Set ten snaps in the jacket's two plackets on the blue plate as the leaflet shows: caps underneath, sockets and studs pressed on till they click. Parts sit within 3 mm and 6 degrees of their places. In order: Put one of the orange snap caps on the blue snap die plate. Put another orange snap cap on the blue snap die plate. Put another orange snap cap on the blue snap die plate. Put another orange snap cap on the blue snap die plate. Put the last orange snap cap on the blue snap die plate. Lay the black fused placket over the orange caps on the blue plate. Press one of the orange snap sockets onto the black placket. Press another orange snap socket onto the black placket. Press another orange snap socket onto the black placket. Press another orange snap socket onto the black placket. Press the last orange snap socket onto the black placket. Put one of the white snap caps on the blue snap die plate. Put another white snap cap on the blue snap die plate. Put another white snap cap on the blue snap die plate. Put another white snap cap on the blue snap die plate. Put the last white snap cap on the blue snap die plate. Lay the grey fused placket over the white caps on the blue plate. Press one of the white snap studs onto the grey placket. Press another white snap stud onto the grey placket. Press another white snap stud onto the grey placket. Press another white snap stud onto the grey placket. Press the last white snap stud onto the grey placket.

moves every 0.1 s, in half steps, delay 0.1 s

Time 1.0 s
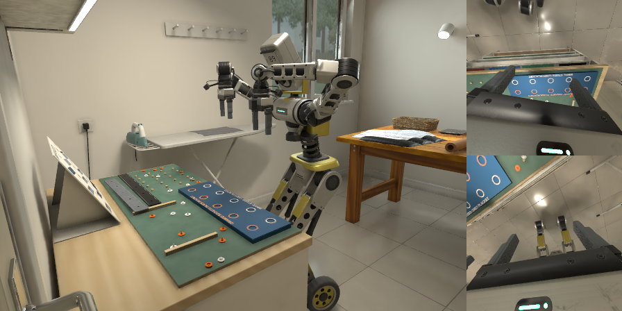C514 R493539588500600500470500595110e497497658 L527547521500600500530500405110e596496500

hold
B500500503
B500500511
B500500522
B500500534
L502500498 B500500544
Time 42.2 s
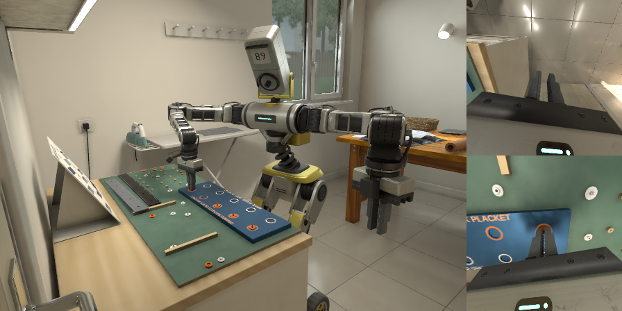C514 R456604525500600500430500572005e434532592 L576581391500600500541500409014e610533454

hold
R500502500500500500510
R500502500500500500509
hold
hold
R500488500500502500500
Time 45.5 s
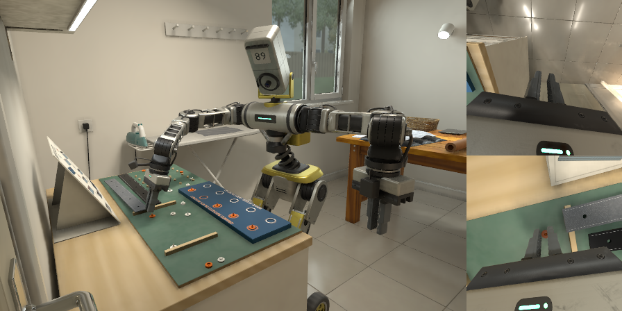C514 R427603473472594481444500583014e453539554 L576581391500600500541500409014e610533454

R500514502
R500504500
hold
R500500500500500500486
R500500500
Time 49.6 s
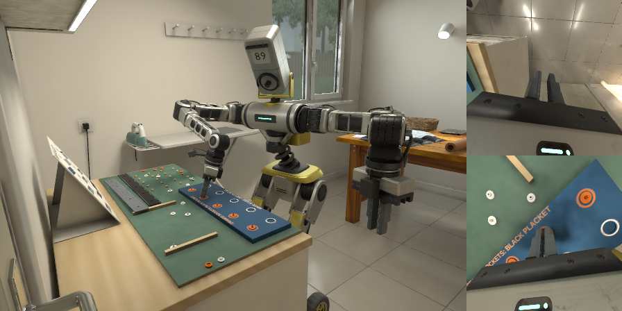C514 R468603504466594497493500600004e448528561 L576581391500600500541500409014e610533454

hold
hold
R500488500500502498500
R500466500500506496500
R483454509500514496500
R458454522501522494500
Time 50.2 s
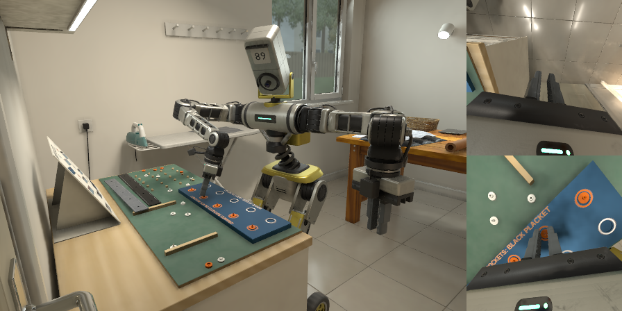C514 R468600504467594498495500600014e447526562 L576581391500600500541500409014e610533454

R435468537501526490500
R422486542499528490500
R420498545499528492540
R420502545499528492540
R418500545499528490540
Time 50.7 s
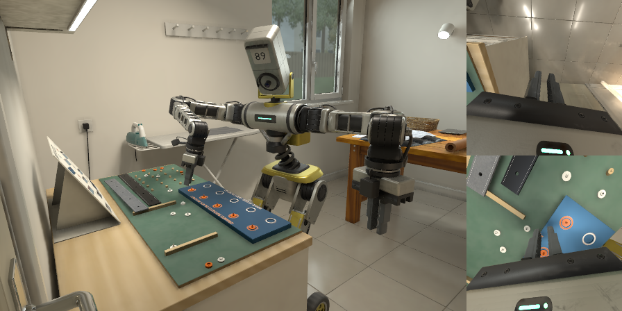C514 R452593513474597504518500598017e440524576 L576581391500600500541500409014e610533454

R418500545497528490512e483500557
R420500545497528492500e485504557
R420498545497528494500e488508551
R418500545497528492500e490512545
R418500543497528492500e494508544
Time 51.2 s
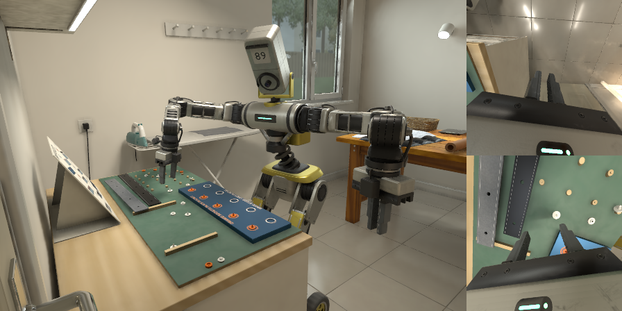C514 R430593525484599507543500590060e435526592 L576581391500600500541500409014e610533454

R418500545495528494500
R418500545495528494500
R420502545495528494500
R420504543495528494500
R426512540495528494500
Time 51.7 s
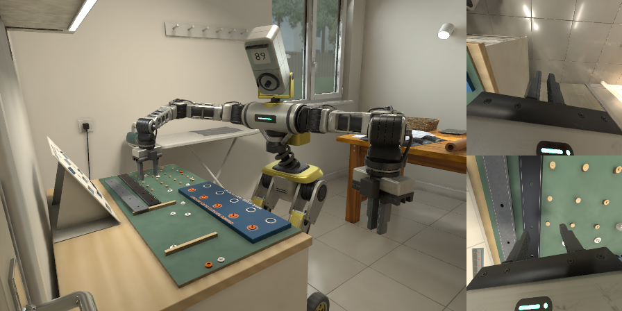C514 R407593537494600506565500576060e434529602 L576581391500600500541500409014e610533454

R437528535492526495500
R454538526492524495500
R475536514494520497500
R490524503498512500500
R498510500500506500500
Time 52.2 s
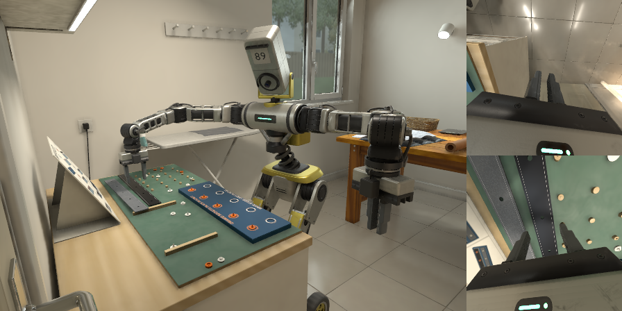C514 R393600545500600500581500559060e433534604 L576581391500600500541500409014e610533454

hold
hold
hold
hold
R493508513
R488518523
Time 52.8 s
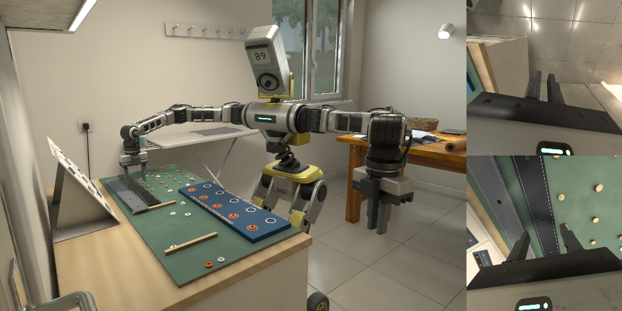C514 R393601545500600500583500556060e433535604 L576581391500600500541500409014e610533454

R490522517
R497522506
R500522500
R500520500
R500514500
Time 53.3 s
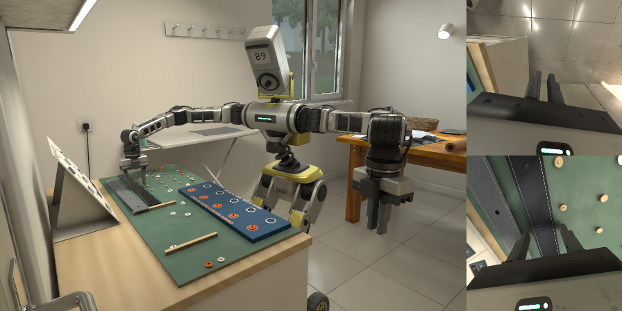C514 R391607548500600500583500556060e433537605 L576581391500600500541500409014e610533454

hold
hold
R500500500500500500460
R500500500500500500460
R500500500500500500460
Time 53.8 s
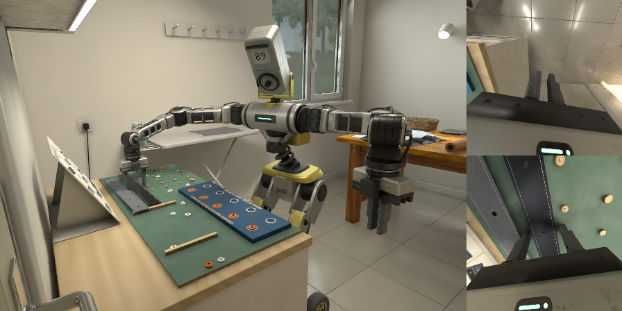C514 R391609548500600500583500556054e433538605 L576581391500600500541500409014e610533454

R500500500500500500490
R500500500500500500490
R500500500500500500490
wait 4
R500476500
R504450498
R517430487e501464506
R536424473e504460504
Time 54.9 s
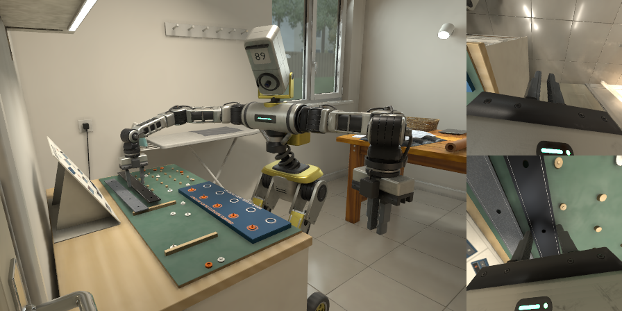C514 R391603548500600500583500556047e433536606 L576581391500600500541500409014e610533454

R558444457e503470494
R575472444e503480486
R584492439
R586498437
R588500437
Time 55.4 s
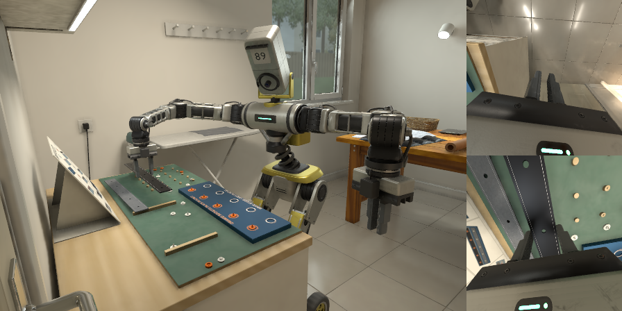C514 R407592537499600500583500556047e434529603 L576581391500600500541500409014e610533454

R588500437
R586500437
R586500437
R586500437
R586500439
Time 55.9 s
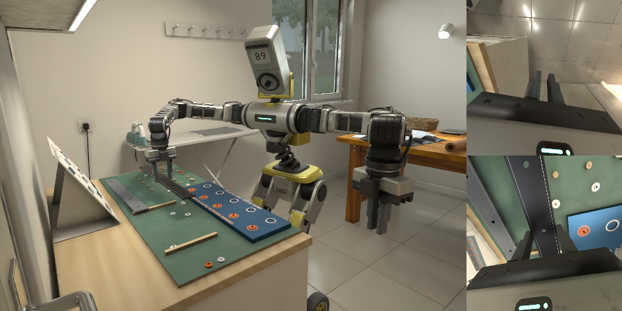C514 R431592520500600500583500556047e435528591 L576581391500600500541500409014e610533454

R586500439e519492437
R586500437e526488432
R586498437
R586500437
R586500437
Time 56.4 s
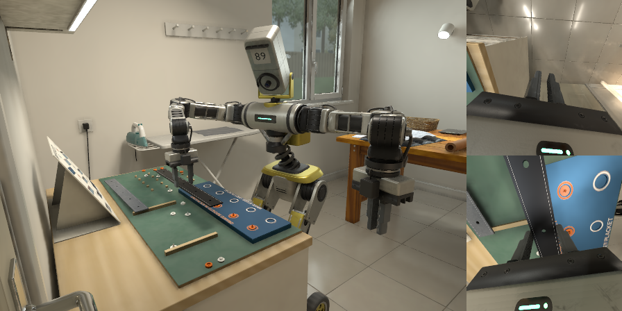C514 R454591503500600500583500556047e441526573 L576581391500600500541500409014e610533454

R584500437
R586500437
R584504439
R573518448
R558532459
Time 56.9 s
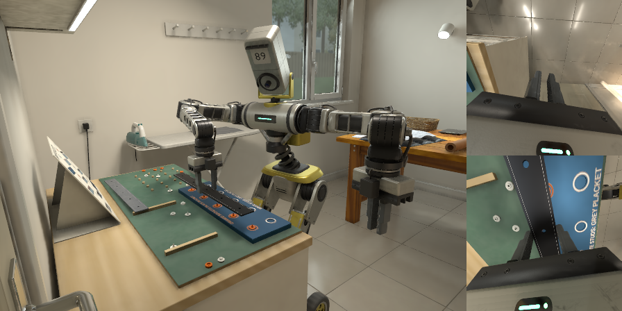C514 R477592486500600501583500556047e454527554 L576581391500600500541500409014e610533454

R534536475
R515530489
R502518496
hold
R500500500
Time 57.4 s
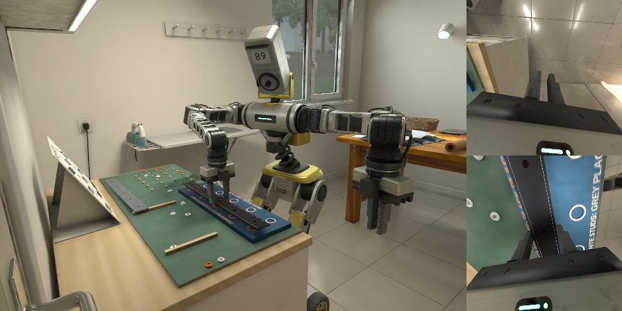C514 R486599480500600500583500556047e461532547 L576581391500600500541500409014e610533454

hold
hold
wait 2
R493504509
R488506519
R491508515
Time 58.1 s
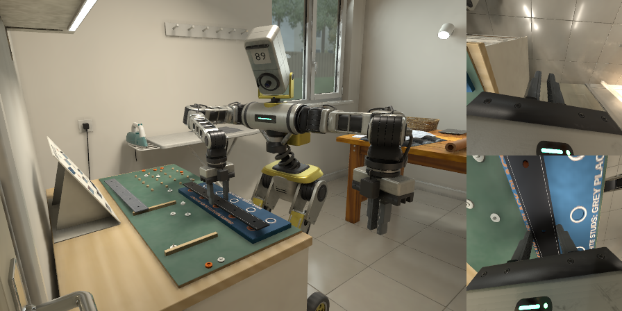C514 R485600482500600500583500556047e460532547 L576581391500600500541500409014e610533454

R497510506500502500500
R502512500
R502512500
R500510500
R500510500
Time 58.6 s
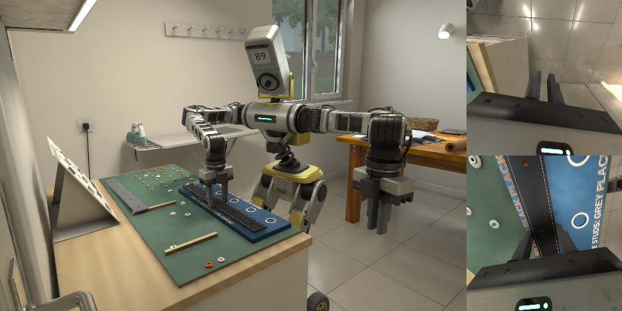C514 R484603483500600500583500556047e458533549 L576581391500600500541500409014e610533454

R500510498
R500508498
R500506500
hold
hold
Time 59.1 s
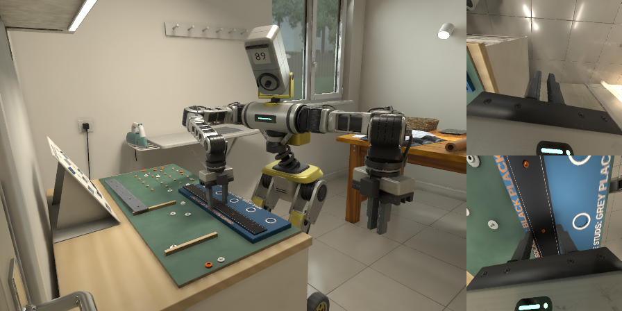C514 R484604483499600500583500556047e459534548 L576581391500600500541500409014e610533454

R496506500
R494506497
R496506498
R500504496
R504502498500500500500
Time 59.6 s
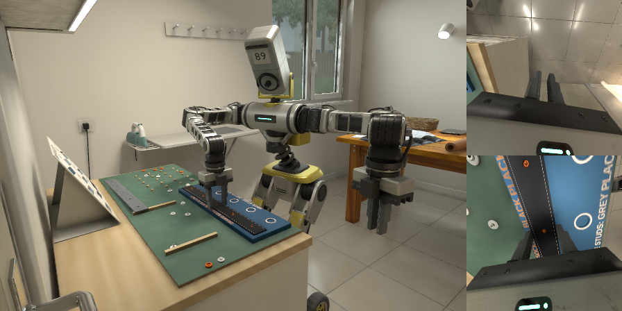C514 R484604482500600500583500556047e459534548 L576581391500600500541500409014e610533454

R506502501
R506502504
R505502506
R499502506
R497502506
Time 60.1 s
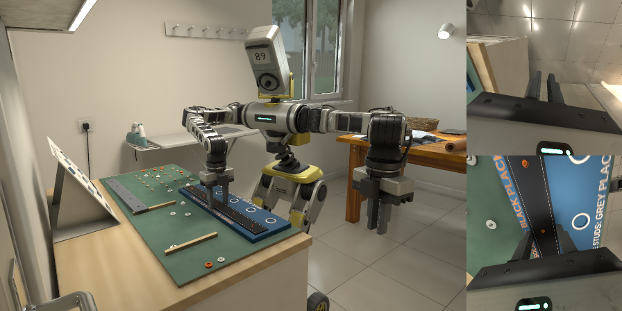C514 R485604483500600500583500556047e459534549 L576581391500600500541500409014e610533454

R496502504
R494502499
R496502498
R500502496
hold
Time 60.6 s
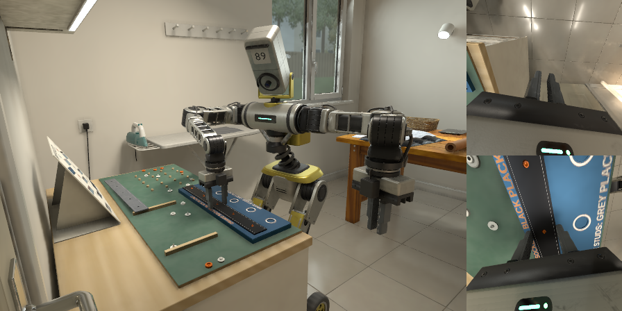C514 R484604483500600500583500556047e458534549 L576581391500600500541500409014e610533454

hold
hold
R500502500500500500510
hold
hold
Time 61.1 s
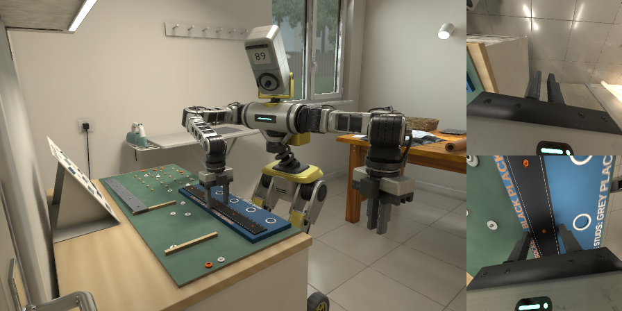C514 R484604483500600500583500556057e458534549 L576581391500600500541500409014e610533454

hold
R500494500
R500476500
R497456506
R485448531498498498500
R469452560498496498500
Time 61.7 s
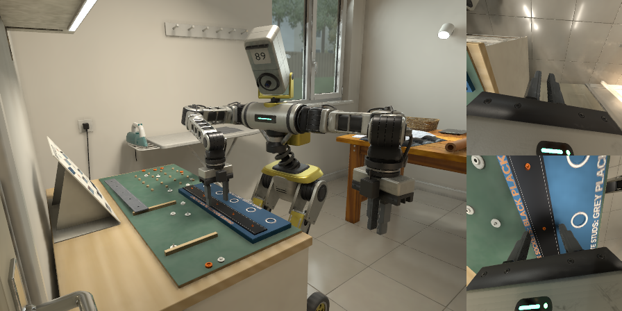C514 R484600483500600500583500556057e458532550 L576581391500600500541500409014e610533454

R457470579498496498500
R454490588498496498470e441480585
R454500592
R454500594498496500500
R454502594498496498500
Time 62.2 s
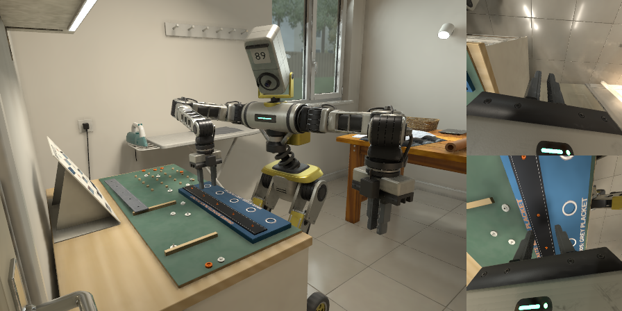C514 R473593504502600497581500559028e443525570 L576581391500600500541500409014e610533454

R454502594500496498500
R454500592500496498500
R456500593500496498500
R458500595e491502610
R458500595500498498500e501502608
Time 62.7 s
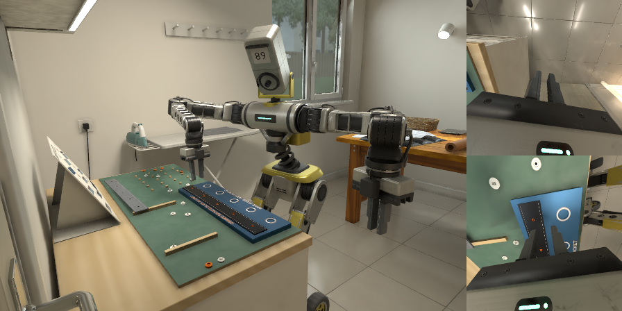C514 R461593529503600496579500562027e434526598 L576581391500600500541500409014e610533454

R458500595498496498500
R458502595498496498500
R460502595500496500500
R460500593500496500500
R460500595500496498500
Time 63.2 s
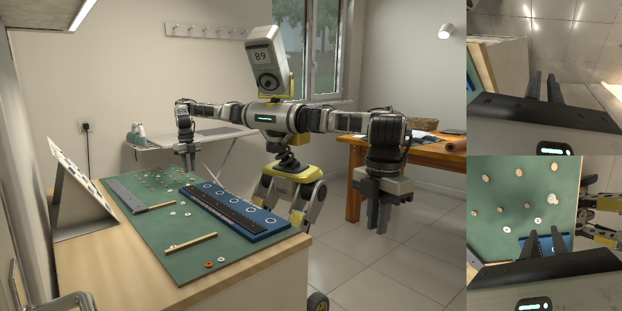C514 R450593554505600494577500564027e437530629 L576581391500600500541500409014e610533454

R460500595498496498500
R462500595
R462500595500496498500
R462500595500496498500
R464506595498496498500
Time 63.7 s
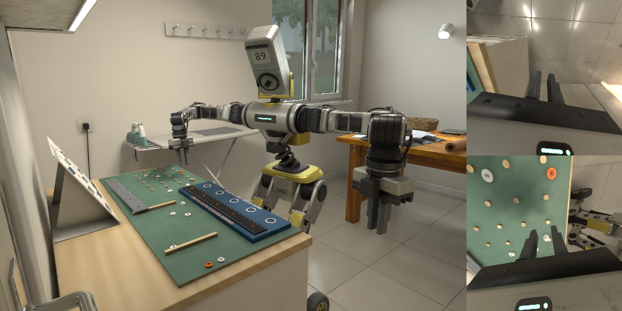C514 R439593580507599492574500567027e452537654 L576581391500600500541500409014e610533454

R469518586
R474532570500496500500e544522530
R482536543
R490532519500498500500
R499520506
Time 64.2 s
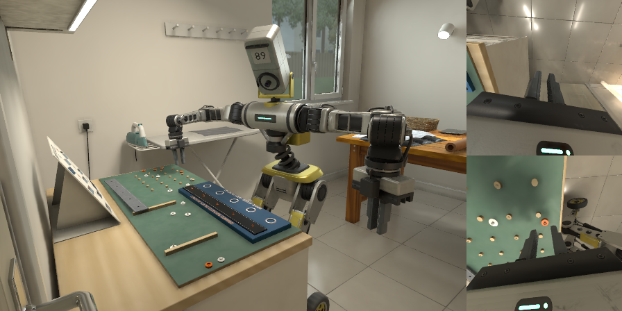C514 R431599600508599491572500569027e465543666 L576581391500600500541500409014e610533454

R500506502
R500500500500500500500
hold
hold
R504516494
R509532491
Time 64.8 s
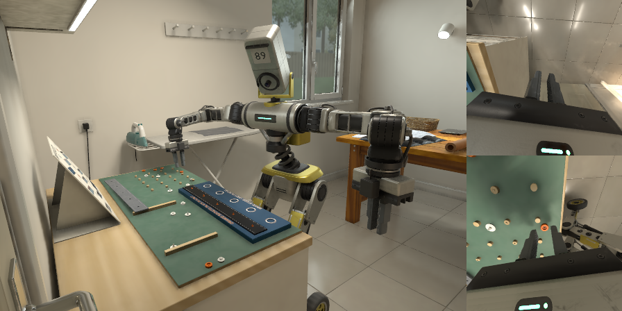C514 R431601601508599491572500570027e465543666 L576581391500600500541500409014e610533454

R509534493
R504524498
R500512500
hold
hold
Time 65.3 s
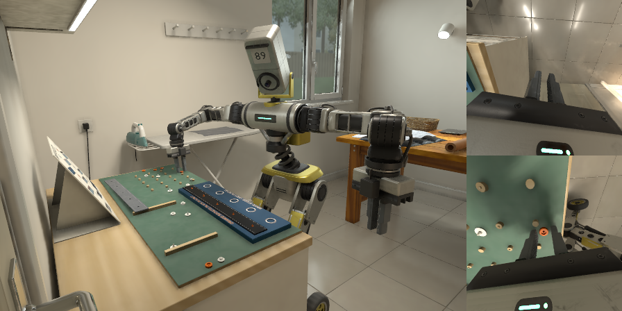C514 R432608600508599491572500570027e464542665 L576581391500600500541500409014e610533454

R500500500500500500473
hold
hold
hold
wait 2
R500478500
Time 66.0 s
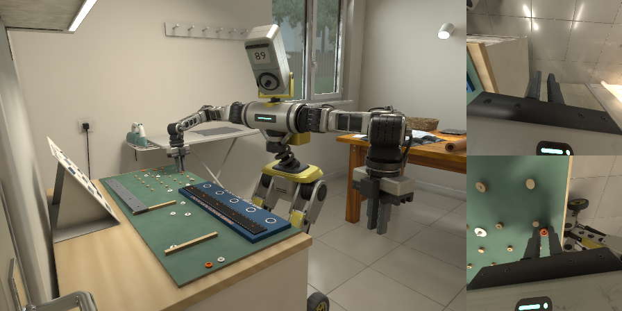C514 R432608599508599491572500570016e464542665 L576581391500600500541500409014e610533454

R502452496
R510434473
R519434445
R527456422
R534482407
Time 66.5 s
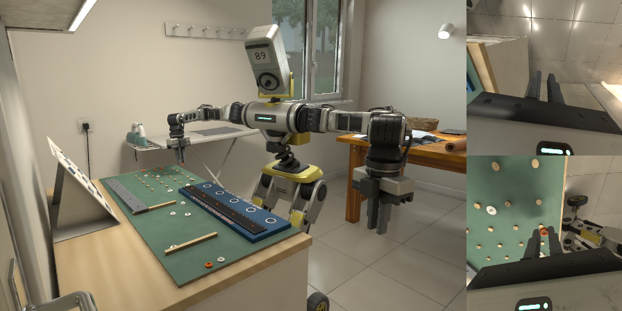C514 R435594592508599491572500570016e461541663 L576581391500600500541500409014e610533454

R539496399
R539498397
R541500397e439468414
R541500399e446466407
R539498399
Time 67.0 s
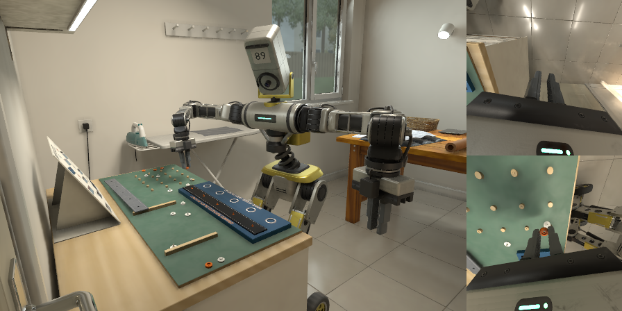C514 R446593565508599492572500570016e444534644 L576581391500600500541500409014e610533454

R539500399
R541500399
R543500399
R543500399
R543500399
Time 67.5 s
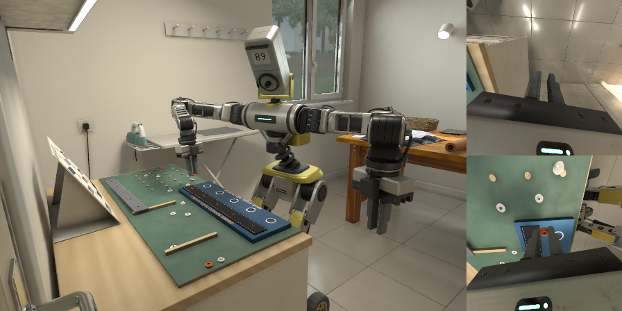C514 R457593537508599492572500570016e434527614 L576581391500600500541500409014e610534454

R543500399e505490392
R545500401e515490391
R545500401e523494396
R545500401
R545498401
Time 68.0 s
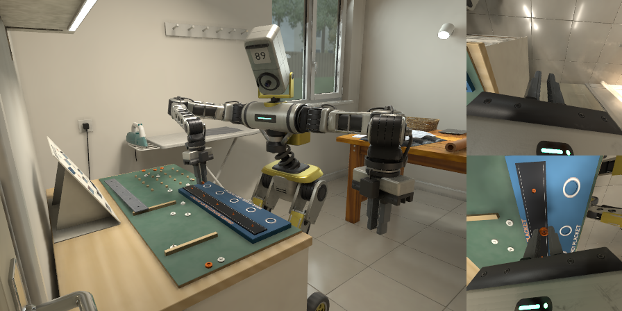C514 R469593511508599492572500570016e437525584 L576581391500600500541500409014e610533454

R544500403
R542508413
R534518429
R520524456
R506524476
